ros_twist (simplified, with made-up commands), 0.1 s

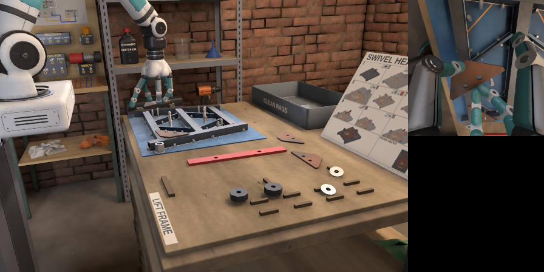R 441 220 112, -3 2 -100, 53 -85 -3, 30, tips 0 -43 145, 90 -29 145, 5 11 143, -7 11 142, -91 -29 145. Base. Camera 258 -982 394, 26 91 -33, 96 -29 -4

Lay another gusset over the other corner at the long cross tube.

twist: {linear: {x: 0.003, y: 0.220, z: -0.023}, angular: {x: 0.00, y: 0.03, z: 0.19}}
gripper: {position: 0.015}
thumb: {thumb_x: 0.000, thumb_y: 0.000, thumb_z: 0.000}
index: {index_x: 0.000, index_y: 0.000, index_z: 0.000}
middle: {middle_x: 0.000, middle_y: 0.000, middle_z: 0.000}
ring: {ring_x: 0.000, ring_y: 0.000, ring_z: 0.000}
little: {little_x: 0.000, little_y: 0.000, little_z: 0.000}
cmd_vel: {linear: {x: 0.000, y: 0.000}, angular: {z: 0.00}}
